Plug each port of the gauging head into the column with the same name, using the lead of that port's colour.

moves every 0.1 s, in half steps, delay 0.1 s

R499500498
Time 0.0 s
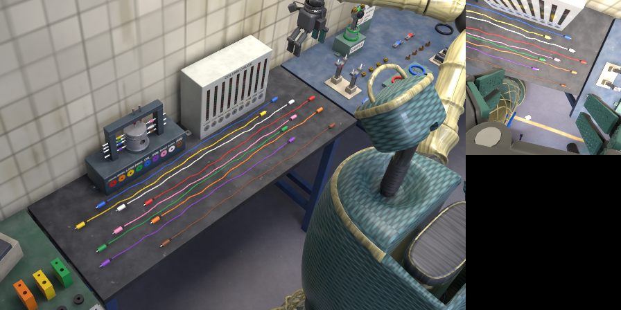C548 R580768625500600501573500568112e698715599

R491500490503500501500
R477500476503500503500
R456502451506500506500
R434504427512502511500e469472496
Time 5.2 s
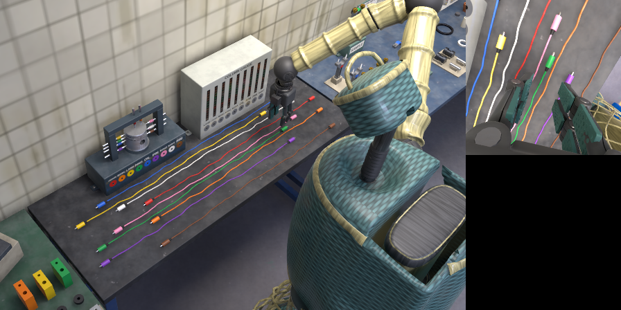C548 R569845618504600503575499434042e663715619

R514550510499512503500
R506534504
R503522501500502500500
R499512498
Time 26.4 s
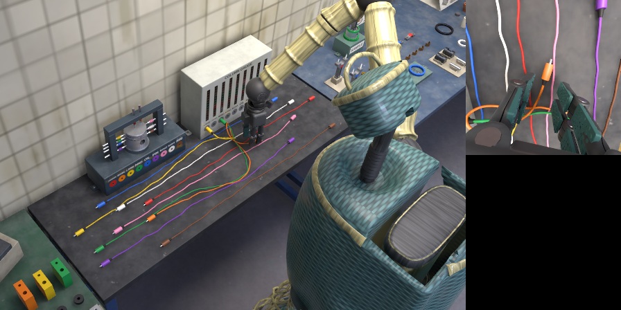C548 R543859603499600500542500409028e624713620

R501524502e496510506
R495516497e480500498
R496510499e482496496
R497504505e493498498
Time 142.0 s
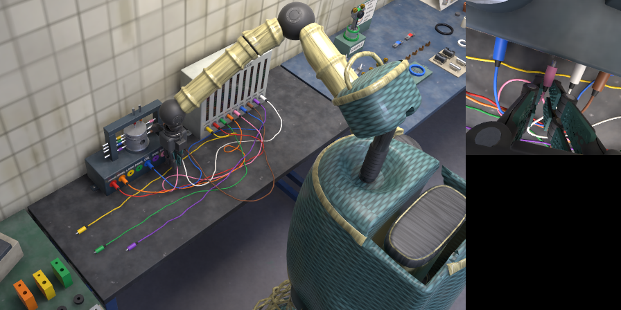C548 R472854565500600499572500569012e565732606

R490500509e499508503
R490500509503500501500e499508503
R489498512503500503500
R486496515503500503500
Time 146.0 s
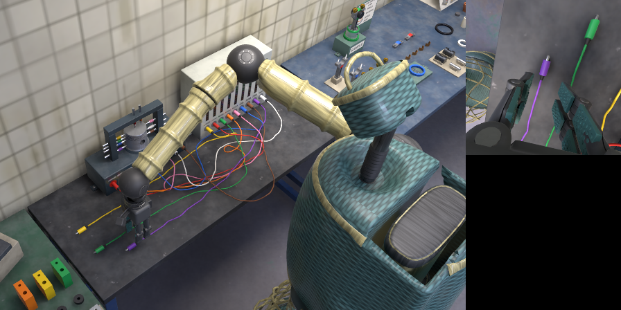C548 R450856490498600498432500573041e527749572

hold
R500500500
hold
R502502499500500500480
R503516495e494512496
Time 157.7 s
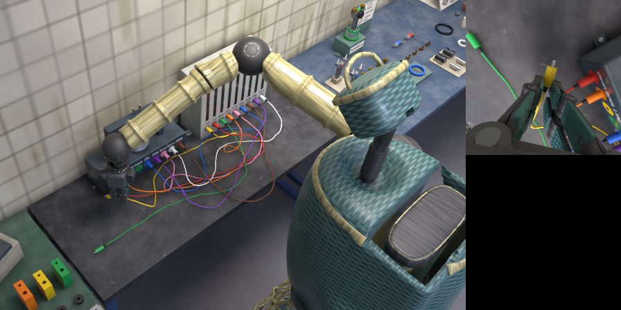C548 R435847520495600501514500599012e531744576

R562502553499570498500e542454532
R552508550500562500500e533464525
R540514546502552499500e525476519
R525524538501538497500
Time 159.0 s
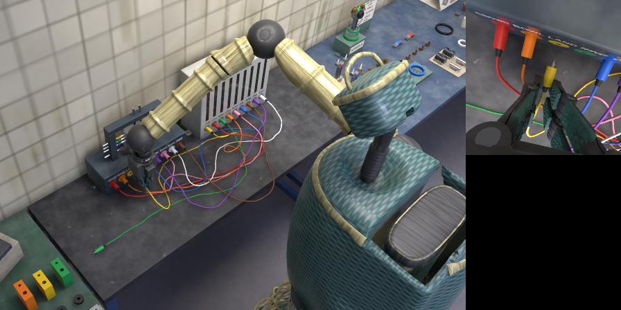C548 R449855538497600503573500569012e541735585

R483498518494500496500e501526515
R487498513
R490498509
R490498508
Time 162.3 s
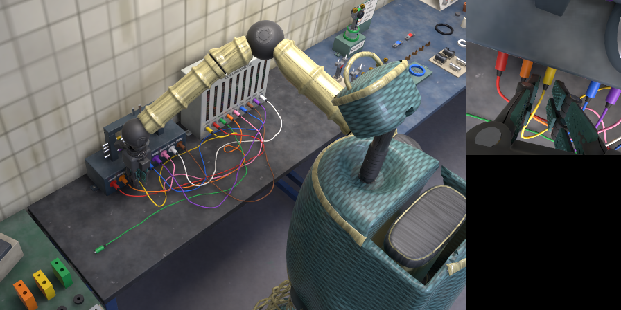C548 R444852542495600505571500570022e541736585

R486452433500452500500e490492482
R475468413499438498500e474510473
R470488409499430498500e465528470
R466500410499428498500e459538465
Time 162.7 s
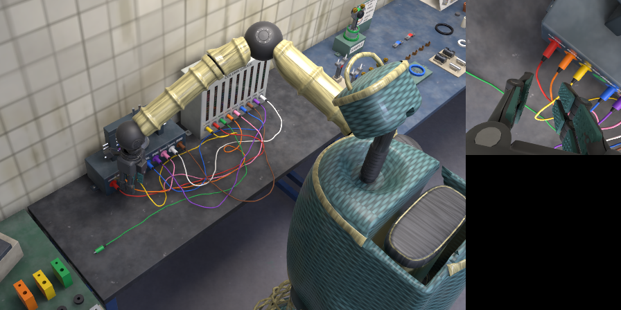C548 R441844530494600503546500589042e539734582

R466506410499428498500e458544461
R466508410499426498500e459544459
R468510410499426498500e457544453
R470512415500430500500e461540452
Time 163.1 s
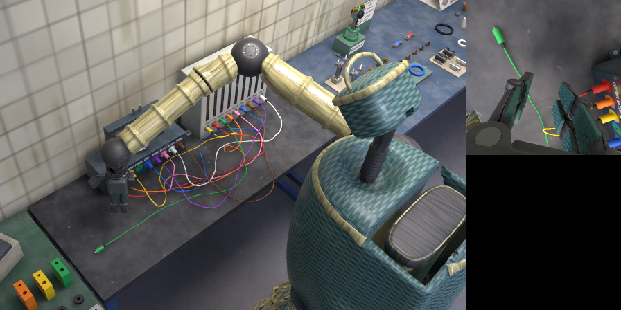C548 R434845510496600500492500600042e530743573

R472516421500436500500e463544451
R473520431500444500500
R477526442500452500500
R484532457500464500500
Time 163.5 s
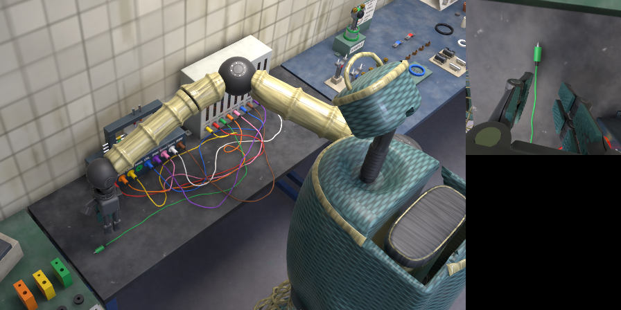C548 R427849491497600498443500582042e521753562

R490536470498478501500
R495532485499488503500e491526490
R499522496501496502500e496522499
R500512500e497510499
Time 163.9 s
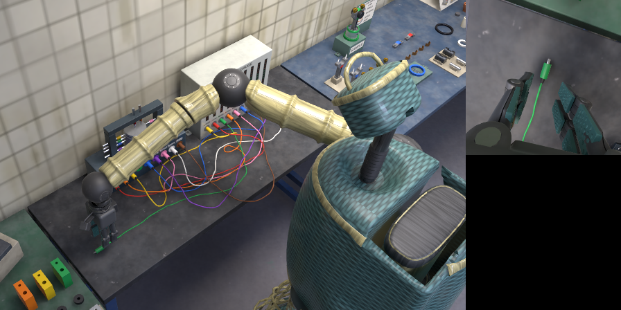C548 R425856486498600497430500572042e517759556

hold
hold
hold
hold
hold
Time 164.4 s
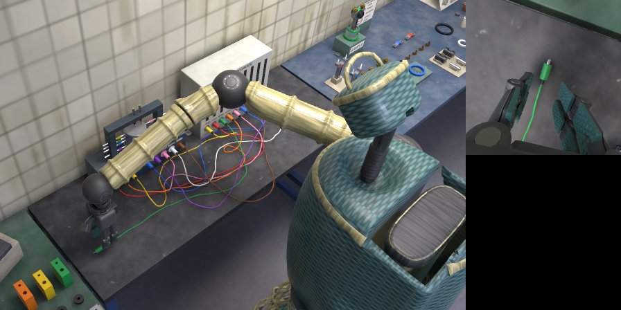C548 R425857486497600498431500572042e517761556

R505516496500502500479
R507534496
R505538496
R501532497
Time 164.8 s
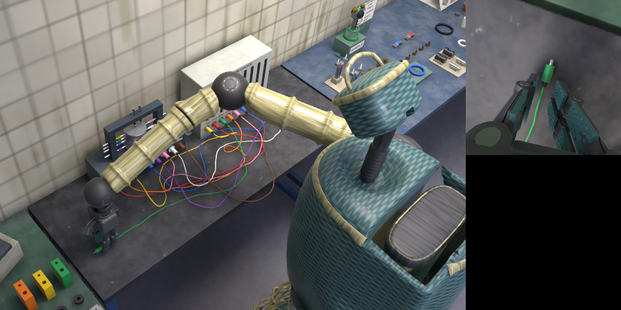C548 R425862485497600498431500573021e517762556

R499522498
R500514500
R500506500e499514503
R500504500500500500490e501508504
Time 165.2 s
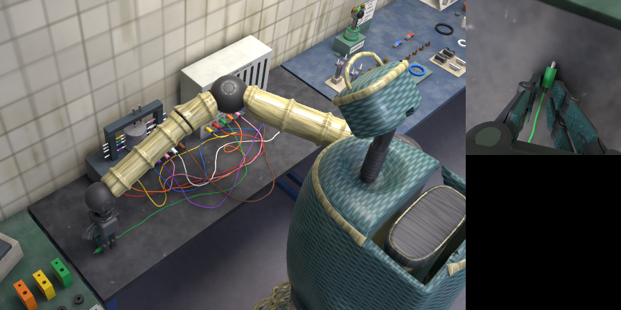C548 R425866485497600498431500573021e516765555

R500504500499500498478
hold
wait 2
R502504499500500500500
hold
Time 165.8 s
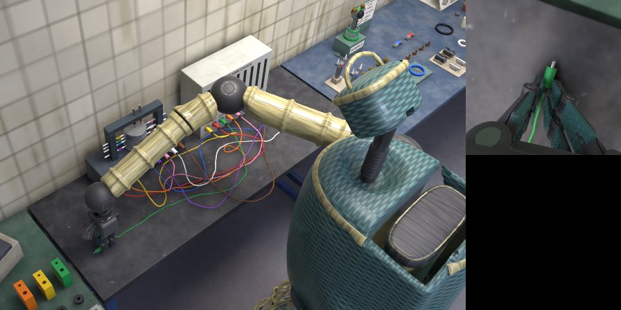C548 R425866485498600498431500573012e516765555

hold
R497486505500502500500
R494466515500506500500
R496442539500526500500e515464525
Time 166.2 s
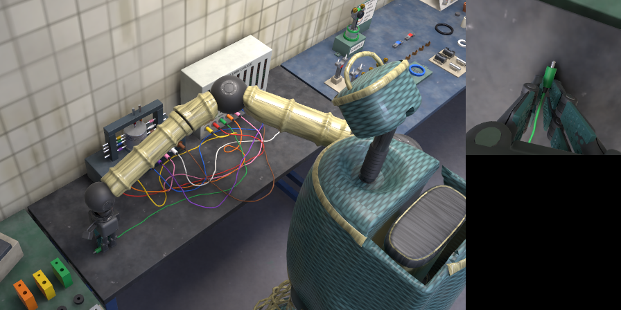C548 R425865485497600498432500573012e516765555

R502432558500550500500e523454539
R511440570500566500500e529446543
R520458573499572498500e533444544
R532470578499576498500e537446549
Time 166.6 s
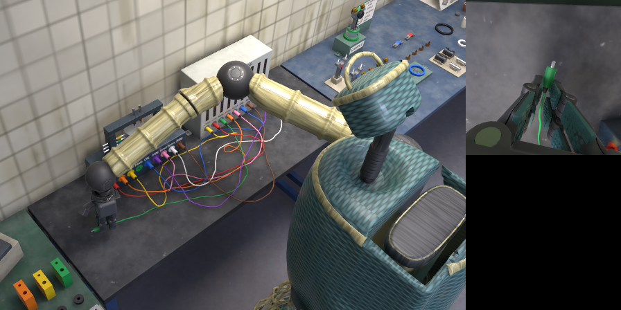C548 R426852497496600499460500591012e521755563

R545476584500576500500e544446555
R561484589500576500500e554442562
R575488593500576500500e561440562
R581494591501570497500e564444561
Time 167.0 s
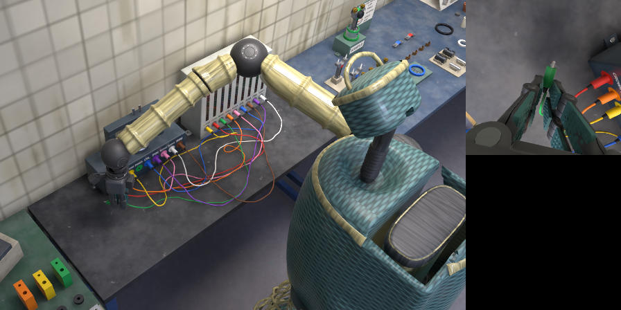C548 R435847515496600500516500599012e531742575

R580502587501564497500e562452553
R568510579501554497500e552464544
R552518567499544498500e542480537
R531528555500532500500e523496524
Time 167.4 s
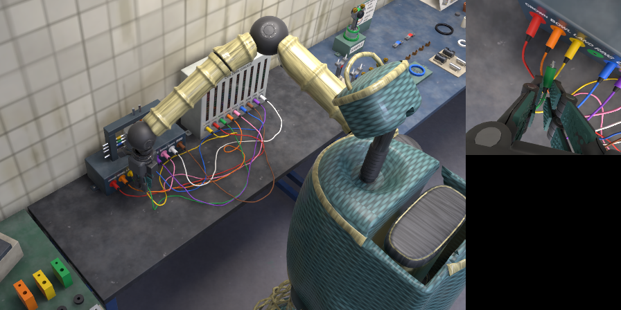C548 R452847534496600502560500580012e545731587

R515534539502520499500e509510516
R502528525502510499500e498514507
R496520512
R495510504
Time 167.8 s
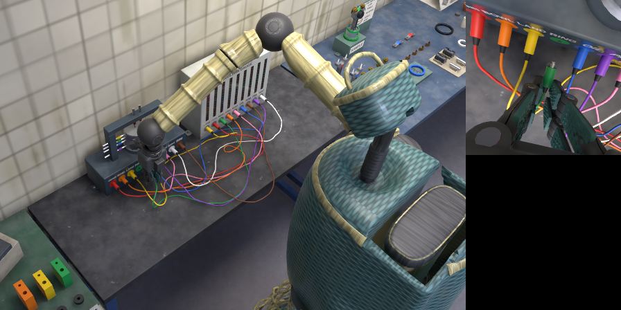C548 R456854543497600503573500568012e548732591

hold
hold
hold
hold
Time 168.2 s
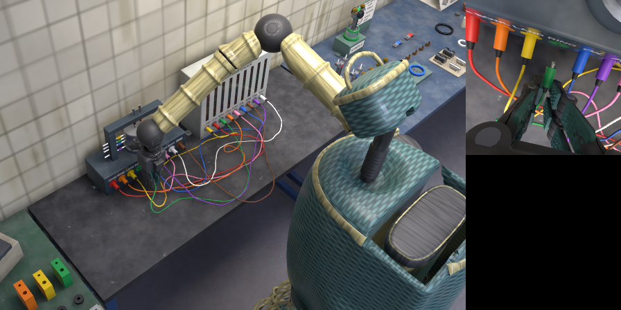C548 R456855544497600503573500568012e547733591

R490500509497500497500
R481500519494500496500
R481500519
R489500512
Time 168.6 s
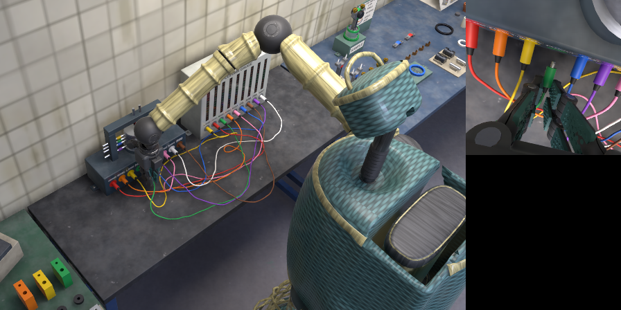C548 R453855546499600501573500568012e547735592

R490498508
R490498508
R490500509
R487498513503500501500e500504500
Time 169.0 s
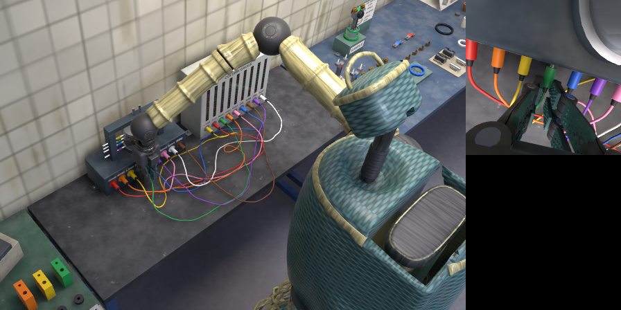C548 R451855548499600501573500568012e546737592

R486498515503500503500e500502500
R484498516504500505500e500500500
R487498513
hold
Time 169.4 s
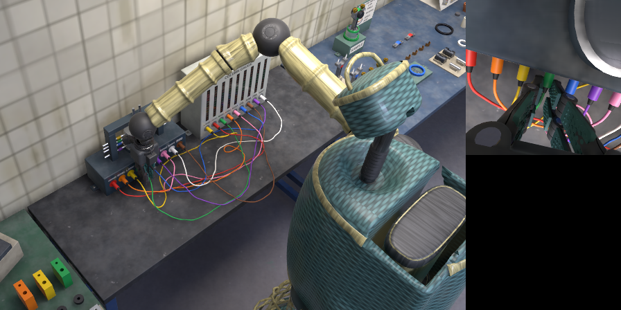C548 R450855549499600501573500568012e546738592

R487498513
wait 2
R494498506
R499498503503500503510
R500498500
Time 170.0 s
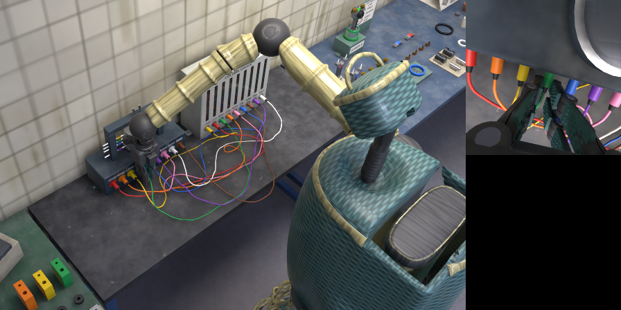C548 R450855549499600502573500568012e546738592

hold
hold
R502496499
R503484497
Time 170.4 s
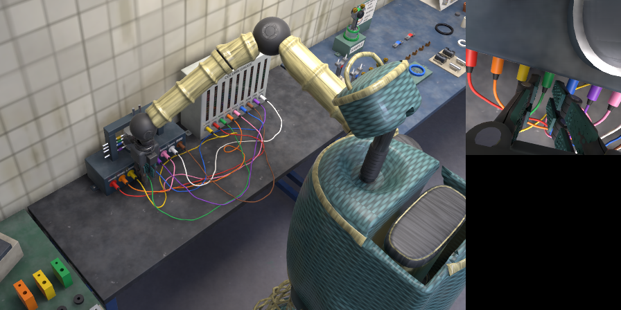C548 R450855549498600503573500568022e546736591

R506466494503502501540
R516440484506508506540e520444489
R525418475512514511540e528414476
R535402465520522516540e529382446
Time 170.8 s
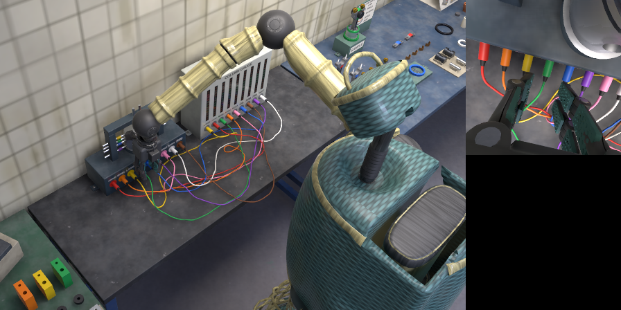C548 R452845547494600506576500565054e549729590

R541396459529528518540e529368423
R546396455533532518536e527386422
R547400457538534519500e522394406
R544406462537534517500e514398384
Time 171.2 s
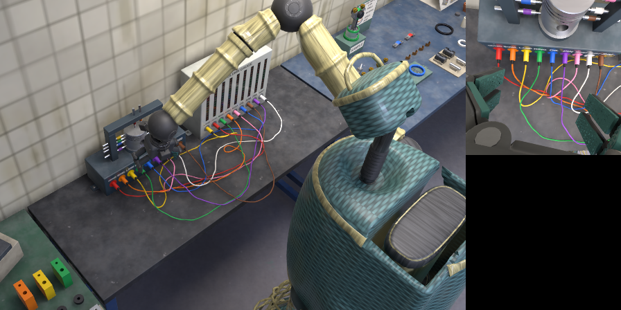C548 R462823538484594530588500547112e555703576

R540414461536532513500e511410374
R535426465532528508500e508432384
R530438471529524505500e505450399
R527450479525520504500e505464418
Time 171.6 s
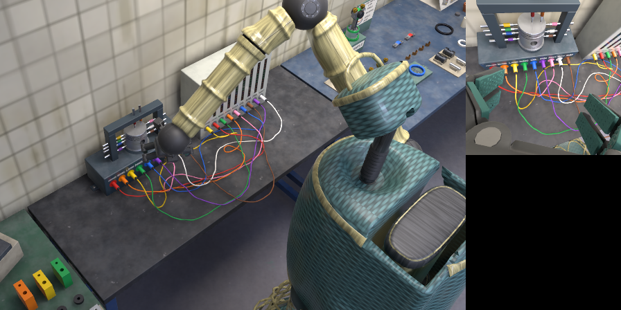C548 R470805531485581556597500526112e559684551

R522460482518516503500
R515472487513512500500
R508482491508508499500
R503492497504504501500
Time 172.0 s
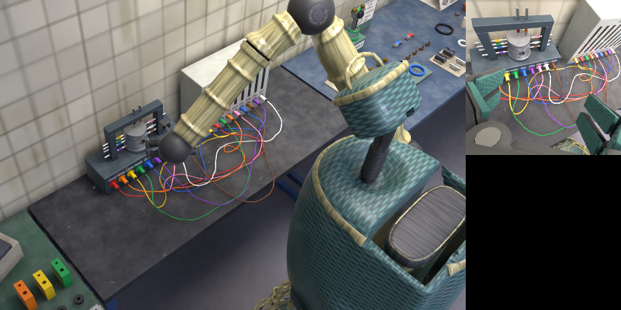C548 R475797527490573567599500515112e560677537

hold
hold
hold
hold
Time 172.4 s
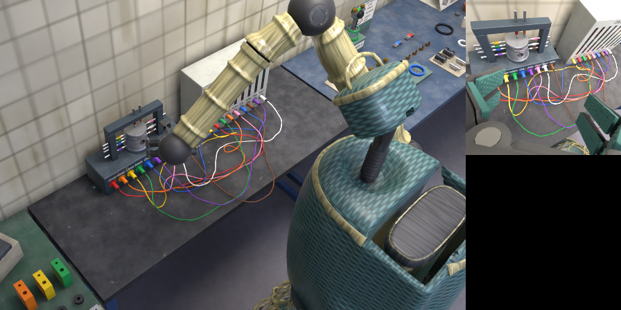C548 R475797527490573568599500514112e560677535

hold
hold
hold
hold
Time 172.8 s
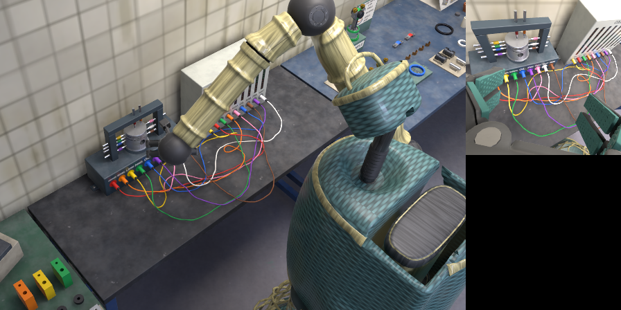C548 R475797527490573568599500514112e560677535

done
